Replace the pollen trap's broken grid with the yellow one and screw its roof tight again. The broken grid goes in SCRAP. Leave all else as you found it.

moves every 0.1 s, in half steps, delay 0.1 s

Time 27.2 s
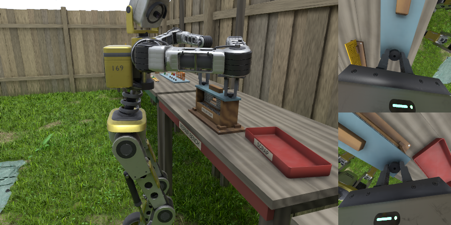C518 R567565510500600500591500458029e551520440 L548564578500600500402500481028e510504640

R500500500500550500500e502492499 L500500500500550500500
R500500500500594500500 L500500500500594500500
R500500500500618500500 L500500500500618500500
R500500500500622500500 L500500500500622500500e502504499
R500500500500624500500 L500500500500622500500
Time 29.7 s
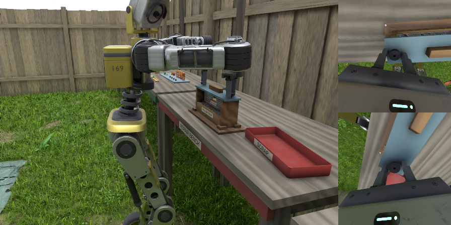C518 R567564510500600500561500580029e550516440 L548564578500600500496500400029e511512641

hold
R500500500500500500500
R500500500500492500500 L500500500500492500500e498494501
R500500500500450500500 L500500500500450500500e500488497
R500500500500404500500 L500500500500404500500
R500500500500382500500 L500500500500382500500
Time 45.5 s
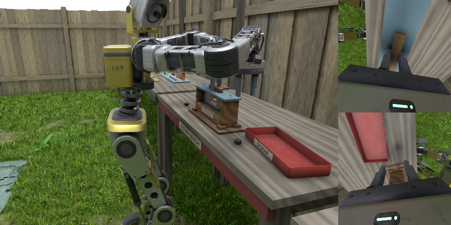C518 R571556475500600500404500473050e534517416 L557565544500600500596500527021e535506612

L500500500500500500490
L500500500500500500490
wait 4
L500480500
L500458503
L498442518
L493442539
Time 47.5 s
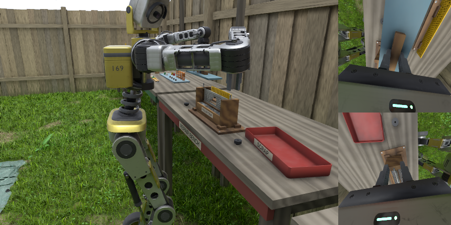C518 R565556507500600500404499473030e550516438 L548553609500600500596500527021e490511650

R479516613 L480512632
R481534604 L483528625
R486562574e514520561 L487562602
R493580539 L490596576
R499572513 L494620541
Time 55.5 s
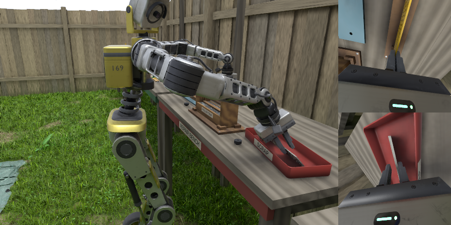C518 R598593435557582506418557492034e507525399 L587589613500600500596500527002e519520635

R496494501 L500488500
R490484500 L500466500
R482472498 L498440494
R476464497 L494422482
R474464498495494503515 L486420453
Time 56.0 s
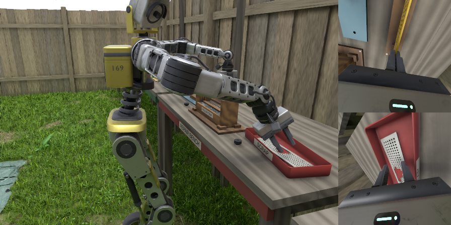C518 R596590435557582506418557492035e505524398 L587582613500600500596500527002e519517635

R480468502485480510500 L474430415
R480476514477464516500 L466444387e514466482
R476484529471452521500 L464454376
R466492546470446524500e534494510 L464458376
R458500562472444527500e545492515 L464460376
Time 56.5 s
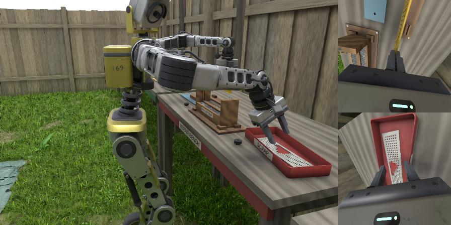C518 R590582438547588505418545465050e504522398 L580565590500600500596500527002e521509632

R452504571475444527500 L464458376
R449508573479446525500 L463458375
R450510572483444524500 L463458375
R452512571484442526500 L462460377
R454510567487442526500 L463464379e533466418
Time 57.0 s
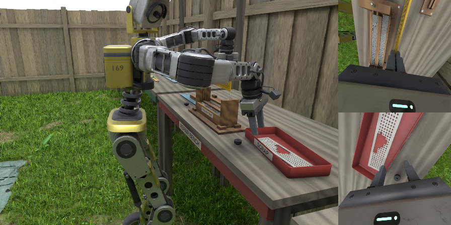C518 R576583458520598502445513417050e519521404 L569553554500600500596500527002e533500614

R458508562491444526500 L464468381
R466506549496454522500 L470482399
R475506535497466517500 L480504431
R486504522499480508500 L490514465
R495502511500492503500 L496510488
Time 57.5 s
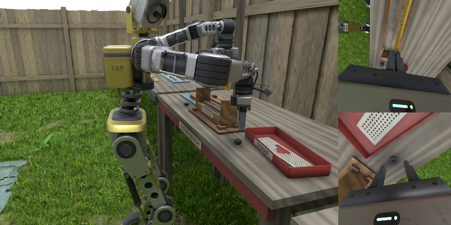C518 R568585471501600500483500401050e528522411 L562549529500600500596500527002e539496597

hold
hold
hold
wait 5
L500510500
L500520500
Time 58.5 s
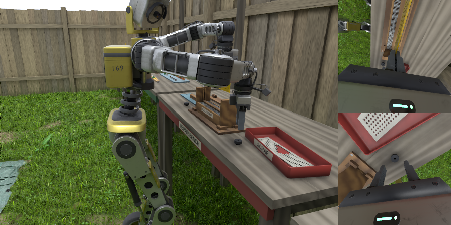C518 R567586471500600500484500401050e529522411 L561549528500600500596500527002e539496597

L501528502
L501528502
L498526501
L500524500
L500514500
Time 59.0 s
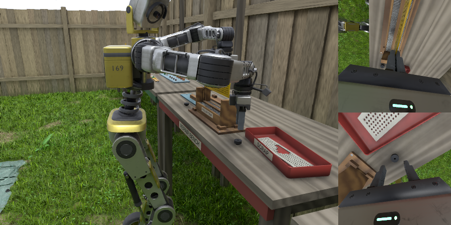C518 R567586471500600500484500401050e529522411 L561556528500600500596500527002e540500597

hold
hold
hold
L500518500
L500540500
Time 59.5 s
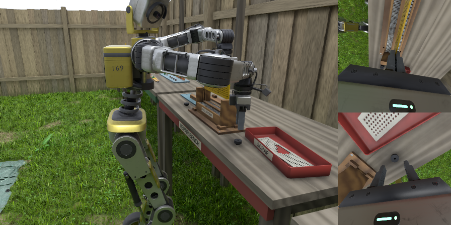C518 R567586471500600500484500401050e529522411 L561558528500600500596500527002e540500597

L500556500
L500562500
L500556500
L500544500
L500524500
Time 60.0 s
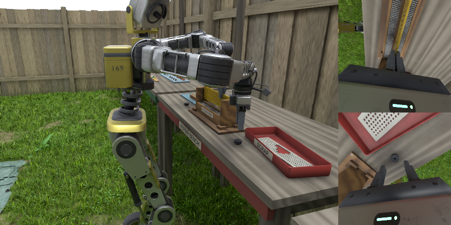C518 R567586471500600500484500401050e529522411 L561573528500600500596500527002e541508597

hold
hold
L500500500500500500528
hold
hold
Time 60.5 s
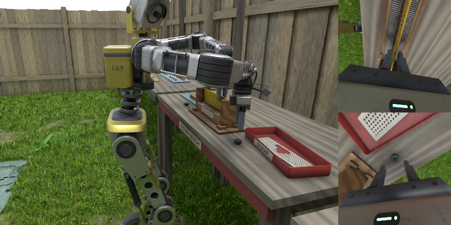C518 R567586471500600500484500401050e529522411 L561574528500600500596500527029e541509597

hold
L500496500
L500480500
L500458503500500500520
L497432517
L495416538
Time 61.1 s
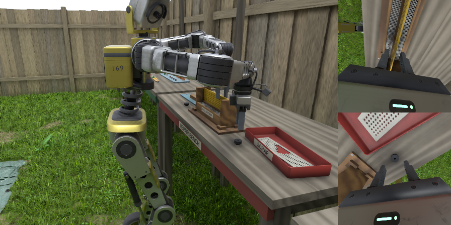C518 R567586471500600500484500401050e529522411 L561568529500600500596500527050e540505599

L489434574e467460568
L482464606e455480596
R498500501 L479490623e444500608
L479502625
L479506625
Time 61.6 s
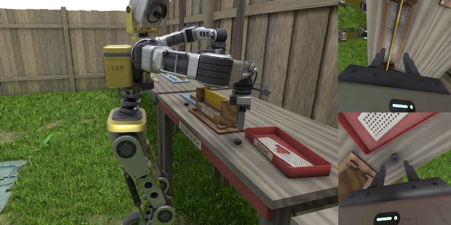C518 R567586471500600500484500401050e529522411 L557556553500600499596500527050e528501623

L480506624
L480508624
L479508625
L479506625
L480504624e403520554
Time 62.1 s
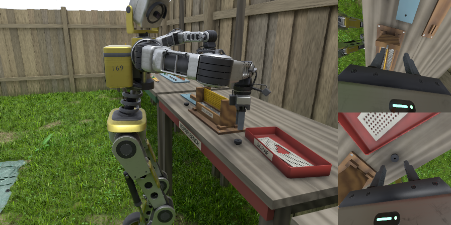C518 R567586471500600500484500401050e528522411 L553558583500600499596500527050e509506641

L480504624e407518541
L480506624e413524532
L480508624e417524525
L479512623
R500500500 L479532615
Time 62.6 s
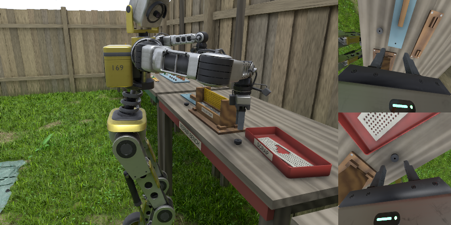C518 R567586471500600500484500401050e529522411 L547560619500600499596500527050e481514653

L482554603
L487580575
L494594546
L498580521
L500554507
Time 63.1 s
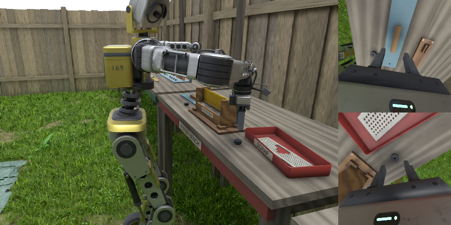C518 R567585471500600500484500401050e529522411 L543576639500600500596500527050e473518654

L500526500
L500508497
hold
hold
L500500500
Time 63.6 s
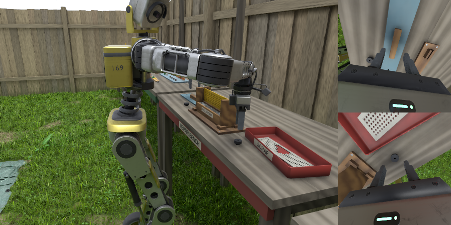C518 R567585471500600500484500401050e529522411 L543583640500600500596500527050e473519654

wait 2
L500518500
L500538500
L500560500
L500572500
L500564500
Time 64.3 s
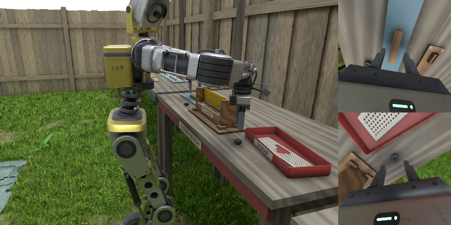C518 R567585471500600500484500401050e529522411 L543594640500600500596500527050e475520653

L498546501
L501522502
L500508500
hold
hold
L500498500500500500460
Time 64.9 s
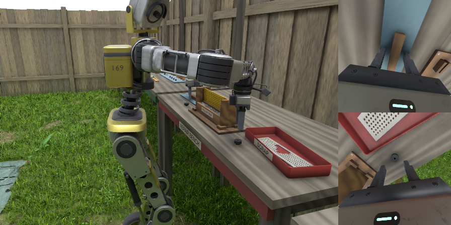C518 R567585471500600500484500401050e529522411 L543601640500600500596500527050e476521653

L500498500500500500460
L500500500500500500460
L500500500500500500479
hold
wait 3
L500478500
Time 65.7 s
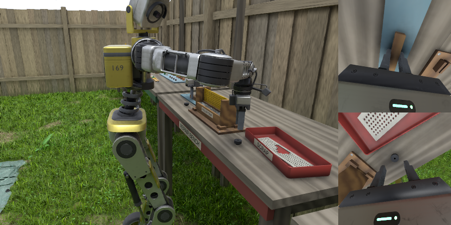C518 R567585471500600500484500401050e529522411 L543601640500600500596500527021e476521653

L500452500
L502416499
L502390499
L502374496
L503372490
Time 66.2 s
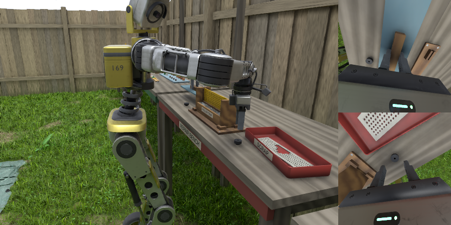C518 R567585471500600500484500401050e529522411 L543578640500600500596500527021e472519654

L512380465
Re502500499 L523398435e545470495
L533432405
L540462386
L541486378
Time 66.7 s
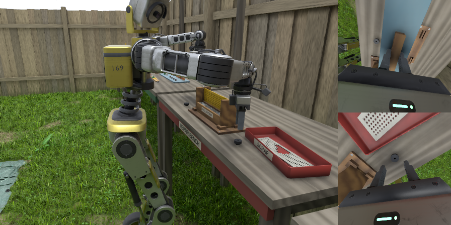C518 R567585471500600500484500401050e529522411 L548556624500600500596500527021e481513653

L541494375
L543498374e596470459
L544498376e596470449
L542496380e593476441
L536496389e584482438
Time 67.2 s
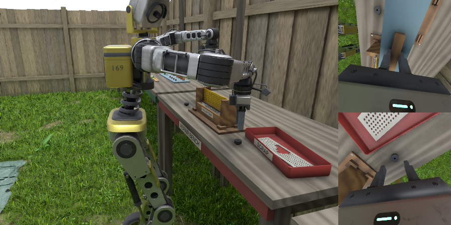C518 R567586471500600500484500401050e529522411 L561555588499600500596500527021e511505640

L528498414e562486449
L520498445
L510498473
hold
L500500500
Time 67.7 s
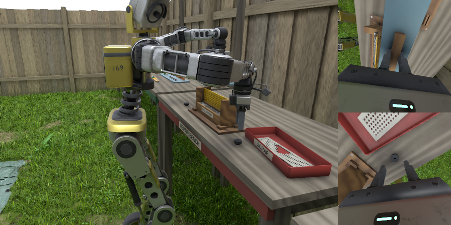C518 R567585471500600500484500401050e529522411 L565554575500600500596500527021e521503631

hold
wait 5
L495498479
L489498456
L480498423
L476500400
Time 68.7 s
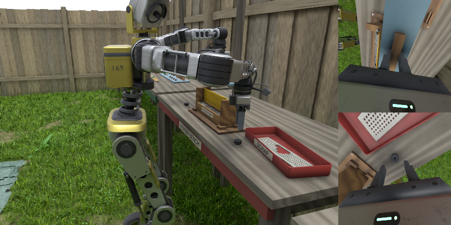C518 R567585471500600500484500401050e529522411 L564554571500600500596500527021e522502629

L473502392
L474504401e540484432
L481512428
L490520458
L497522485
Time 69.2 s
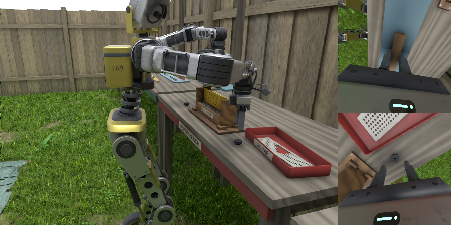C518 R567585471500600500484500401050e529522411 L558556546500600500596500527021e533499614

L498520497
L500518500
L500520500
L500524500
L500526500
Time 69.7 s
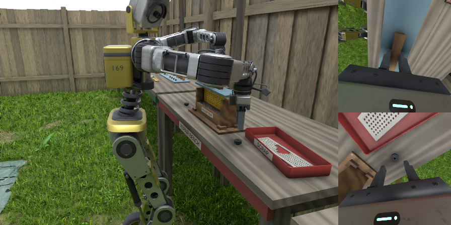C518 R567585471500600500484500401050e529522411 L557561544500600500596500527021e534502612

L501516502
hold
hold
hold
L500500500500500500529
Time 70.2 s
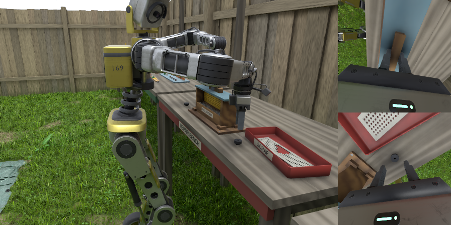C518 R567585471500600500484500401050e529522411 L557565544500600500596500527021e535504612

hold
hold
hold
L500490500
L500470500
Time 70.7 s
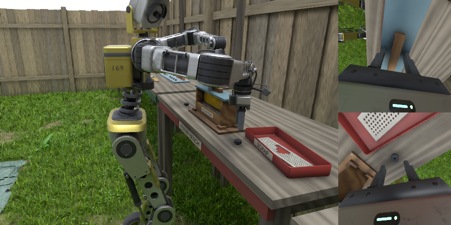C518 R567585471500600500484500401050e529522411 L557565544500600500596500527050e535504612

L493454515500484500500
L483448539500460500500
L470462568500446500500
L458486593500448500500
L453506610500450500500e419502594
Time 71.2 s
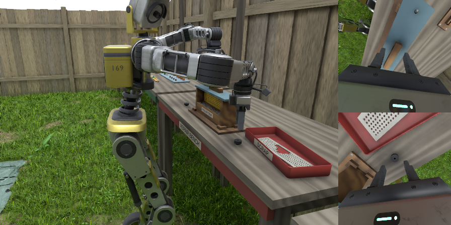C518 R567585471500600500484500401050e529522411 L551555557500600500582500557050e525499625

L450516613500448500500
L450518613500446500500
L450518613501446502500
L450518613501444502500
L450520613501442502500
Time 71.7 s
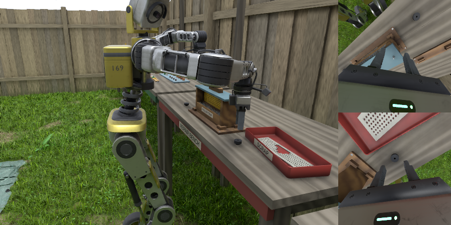C518 R567585471500600500484500401050e529522411 L540559584500600499550500587050e504504644

L451534608501438502500
L457556599501434502500
L467578578501434502500
L477594551501438502500
L490588527503448500500
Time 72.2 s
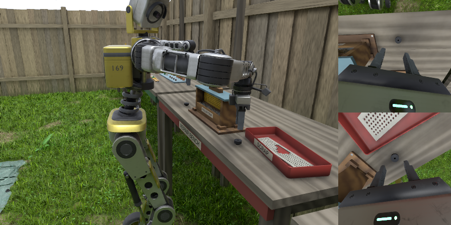C518 R567585471500600500484500401050e529522411 L528576610500600499488501599050e471518654

L497566510502464499500
L500540503502482499500
L500516500500494500500
hold
hold
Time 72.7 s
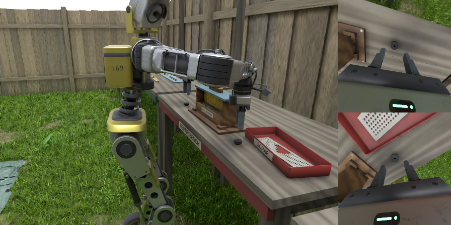C518 R567585471500600500484500401050e529522411 L528585611500600500471500596050e471519654

L500500500
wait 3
R500518500 L500516500
R500538500 L500536500
R500560500 L501560502
R500572500 L501572502
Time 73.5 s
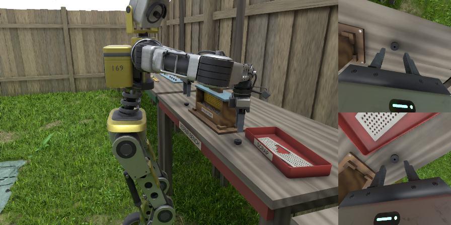C518 R567591471500600500484500401050e529525411 L528590611500600500472500596050e472520654

R499564498 L500564500
R500544500e503512505 L500546500
R500522500e503504505 L500524500
R500508500e501500502
Re499500498
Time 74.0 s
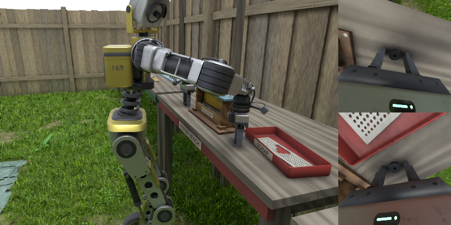C518 R567603471500600500484500401050e530528413 L528603611500600500472500596050e476521653

hold
hold
R500498500500500500460 L500498500500500500460
R500500500500500500460 L500500500500500500460
R500500500500500500460 L500500500500500500461
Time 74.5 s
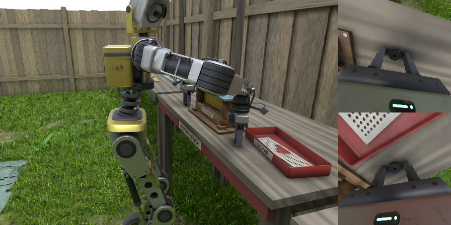C518 R567603471500600500484500401035e530528413 L528603611500600500472500596028e476521653

R500500500500500500490
R500500500500500500490
R500500500500500500490
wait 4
R500482500 L500482500
R500458500500496500500 L500460500500494500500
R500428503500476500500 L502428496500472500500
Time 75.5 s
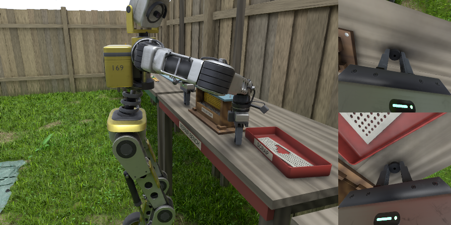C518 R567599471500600500485500401028e529527412 L528599611500600500470500595028e474521653

R500408510498454501500 L504406492500446500500
R500394524500438500500 L512394479500428500500
R500392542500430500500 L522394465500418500500
R500402562498428501500e539456538 L532402448501416502500e567462491
R499414579498428501500e551456555 L540412432500416500500e591446482
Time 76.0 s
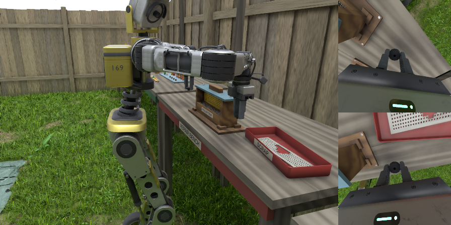C518 R567572480501600500539500408028e534517416 L532573604500600500419500559028e479516653

R500424590501430502500 L548422422500420500500
R499432596501434502500 L549432417498422501500
R499440596500440500500 L549440417498428501500
R499448589500446500500 L544446424499434498500
R499460567500458500500 L533458442499450498500
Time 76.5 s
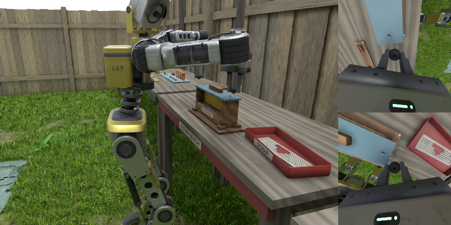C518 R567555504500600499583500445028e548509435 L545555583500600501400500496028e505501643

R498472543502472499500 L522472462499466498500
R499488520502486499500 L512488482
R500496507 L504496495500494500500
L500500500
hold
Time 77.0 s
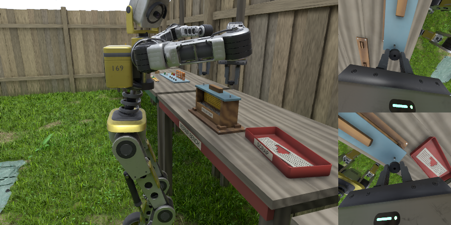C518 R567551510500600500590500457028e550508441 L547551578500600501402500480028e509498639

hold
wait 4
R500518500500502500500e500500500 L500518500500502500500
R500534500500504500500 L500534500498504501500
R500544500500504500500 L500544503
R500544500501504502500 L500544503500502500500
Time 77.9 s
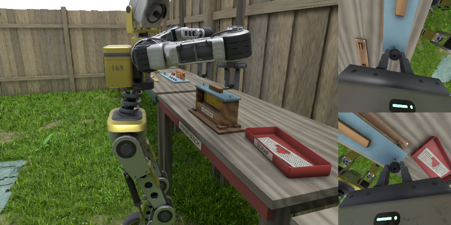C518 R567557510500600500589500455028e550509440 L547557578500600500402499482028e510501640

R500536500 L500534500
R500524500 L500524500
R500516500 L500518500
R500516500 L500516500
R500510500
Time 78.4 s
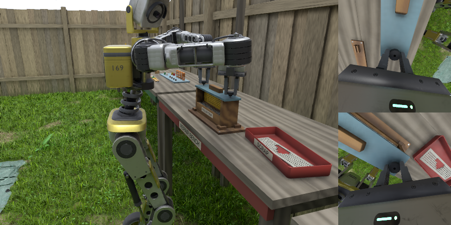C518 R567564510500600500589500454028e550513440 L547564578500600500402500482028e510504640

R500504500500508500500 L500502500500508500500
R500502500500548500500 L501500502500550500500e498500501
R500502500498594501500 L501500502500594500500
R500502500498616501500e501490504 L501500502500616500500
R500502500500620500500 L503500500500620500500
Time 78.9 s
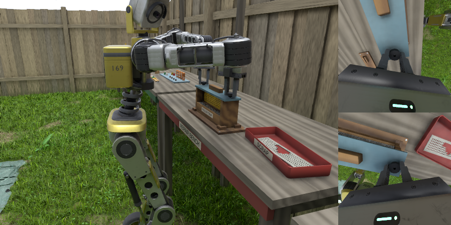C518 R567564510500600500560500420028e550513440 L547564578500600500404500527028e510504640

R500502500500620500500 L503500500500620500500e502502499
R500502500498620501500 L500500500500620500500
R500502500500620500500e500490503 L500500500500620500500
R500502500500620500500 L500500500500620500500
R500502500500622500500 L500500500500620500500
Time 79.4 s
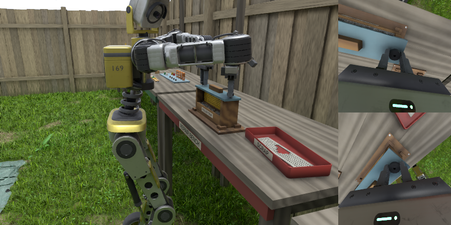C518 R567564510500600500447500415028e550510440 L548564578500600500491500600028e511506640

R500502500500622500500e500490503 L500500500500620500500e502504499
R501502502501620502500 L500500500500620500500
R501502502501620502500 L500500500500620500500
R500502500500620500500e498490501 L500500500500620500500e501504502
R500502500500620500500 L500500500500620500500
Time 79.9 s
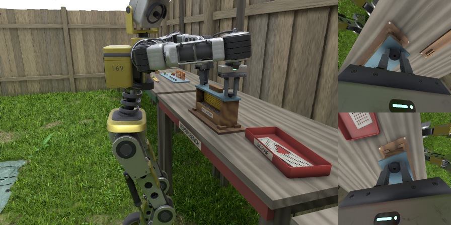C518 R567564510500600500400500498028e550509440 L548564578500600500578500563028e511508640

R500502500500620500500 L500500500500620500500
R501502502500620500500e500492503 L500500500500620500500
R501502502500620500500 L498500501500620500500e498502501
R501502502501620502500 L498500501500620500500
R500502500501620502500e498490501 L500500500500620500500
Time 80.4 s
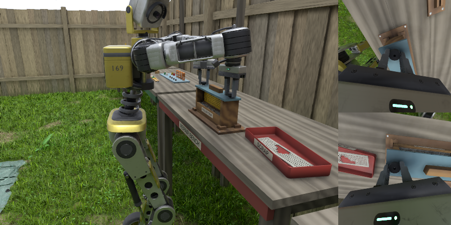C518 R567564510500600500461500592028e549506440 L547564578500600500587500451028e511509640

R500502500500620500500 L500500500500620500500
R500502500500620500500 L500500500500620500500
R500502500500620500500e498490501 L500500500500620500500e496502505
R500502500500622500500 L500500500500620500500
R500502500500622500500 L501500502500622500500
